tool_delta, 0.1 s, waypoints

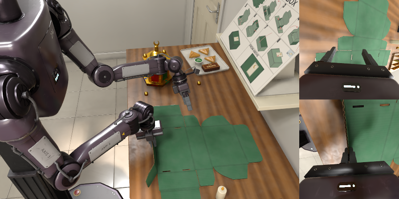R -15 889 691, 17 99 1, 98 -17 7, 3. L 154 846 887, 29 87 -39, 7 -43 -90, 85. Base. Camera 1796, -2 67 74, 100 4 0

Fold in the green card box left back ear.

R500503480499500500498 L501500501500500501500 B500500500
